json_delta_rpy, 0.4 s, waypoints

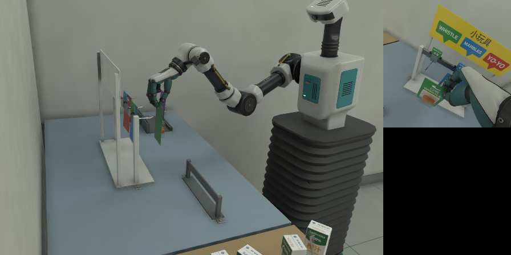R 718 -137 228, 19 16 -97, 98 -10 17, 0, tips 15 41 124, 23 53 125, 6 52 126, -10 43 56, -22 42 51. Base. Camera 1178 925 606, -46 -81 -37, -88 48 6

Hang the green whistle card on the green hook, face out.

{"arm": {"position": {"x": 22.9, "y": 55.6, "z": -5.6}, "rotation": {"roll": -0.2, "pitch": -1.3, "yaw": -0.5}, "grip": 0.01, "thumb": {"thumb_x": 2.0, "thumb_y": 15.8, "thumb_z": -5.9}, "index": {"index_x": -1.0, "index_y": -6.9, "index_z": -2.9}, "middle": {"middle_x": -1.0, "middle_y": -8.5, "middle_z": -5.2}, "ring": {"ring_x": -0.3, "ring_y": -0.6, "ring_z": 0.2}, "little": {"little_x": 0.7, "little_y": 0.1, "little_z": 0.7}}, "base": {"forward": 0.3, "left": -0.1, "turn_left": 0.0}}
